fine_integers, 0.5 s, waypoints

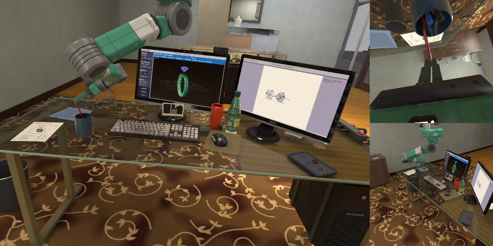R 430 -40 166, 80 23 -55, -26 96 2, 6. Base. Camera -103 968 528, 2 -92 -40, -100 -5 7
42994,-3988,16645,-2736,21395,1776,587,0,0,0

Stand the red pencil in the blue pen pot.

42986,-4039,16703,-2736,21407,1765,3587,0,-13,0
